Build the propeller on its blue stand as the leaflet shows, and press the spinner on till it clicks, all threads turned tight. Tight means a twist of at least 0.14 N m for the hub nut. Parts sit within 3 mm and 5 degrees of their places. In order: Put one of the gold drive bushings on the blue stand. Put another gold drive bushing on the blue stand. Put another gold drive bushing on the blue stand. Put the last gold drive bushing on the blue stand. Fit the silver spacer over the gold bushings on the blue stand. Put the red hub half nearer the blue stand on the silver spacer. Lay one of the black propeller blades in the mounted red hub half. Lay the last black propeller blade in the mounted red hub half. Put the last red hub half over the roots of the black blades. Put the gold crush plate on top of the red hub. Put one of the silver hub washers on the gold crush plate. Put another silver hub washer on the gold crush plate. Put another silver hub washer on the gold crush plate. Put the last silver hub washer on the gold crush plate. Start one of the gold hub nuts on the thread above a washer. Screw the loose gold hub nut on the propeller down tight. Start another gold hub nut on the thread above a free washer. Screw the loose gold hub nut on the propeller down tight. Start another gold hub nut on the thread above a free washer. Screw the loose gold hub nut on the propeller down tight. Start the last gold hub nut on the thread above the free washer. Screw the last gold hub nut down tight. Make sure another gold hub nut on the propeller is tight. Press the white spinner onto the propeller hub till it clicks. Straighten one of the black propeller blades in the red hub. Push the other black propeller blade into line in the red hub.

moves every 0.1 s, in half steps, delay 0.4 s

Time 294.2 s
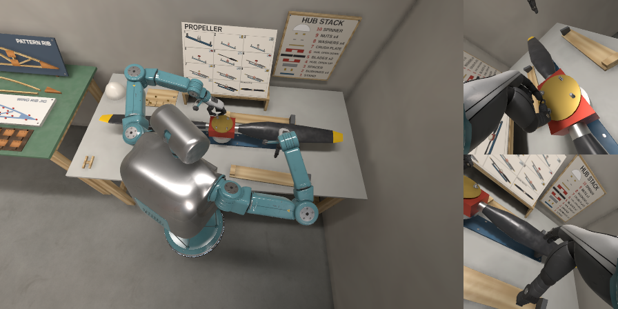C562 R565726387500600500533500594096t515478618i521615618m504617620e577713303 L492745444500600500400500498003t518467607i518441608m507456566e394690458

L508512491
hold
hold
hold
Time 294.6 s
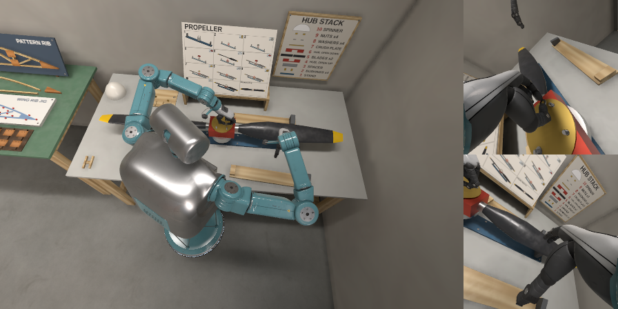C562 R565726387500600500533500594096t515478618i521615618m504617620e577712303 L503748431499600500400499508003t518467607i518441608m507456566e410689458

hold
L500508500
L501516502
L501520502
L501518502
